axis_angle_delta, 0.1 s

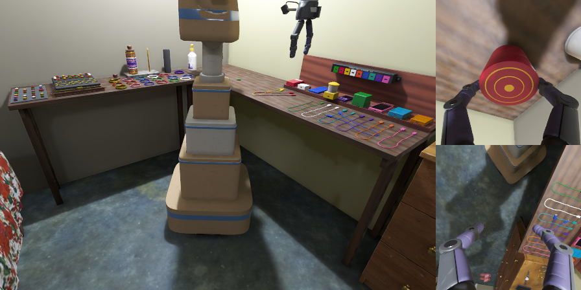R 307 -338 1033, 0 0 -100, 64 77 0, 89, tips 0 -53 146, 0 53 146. L -2 732 823, 7 19 -98, -93 38 1, 91, tips 0 56 146, 0 -52 146. Base. Camera 37 -1197 1142, 0 87 -49, 100 1 3

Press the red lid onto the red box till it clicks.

right position: 0.0 0.0 0.0; gripper: 8.9; thumb: 0.0 0.0 0.0; index: 0.0 0.0 0.0
left position: 0.0 0.0 -0.5; gripper: 7.6; thumb: 0.0 -3.8 -0.4; index: 0.0 5.3 -1.3
base: 0.0 0.0 0.0
